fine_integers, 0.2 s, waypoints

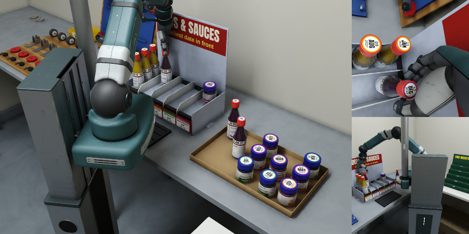R 105 604 234, 13 -37 -92, -13 91 -38, 42, tips 14 18 124, 24 76 125, 7 76 125. Base. Camera 390 -868 963, -14 80 -58, 99 15 -3
10545,60390,23413,-2351,29761,-5875,4240,1441,1834,12358,2372,7591,12500,658,7558,12494,0,0,0

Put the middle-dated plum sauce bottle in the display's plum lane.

10493,60551,23991,-2332,29738,-5875,4329,1541,1734,12458,2370,7628,12500,666,7538,12490,0,0,0
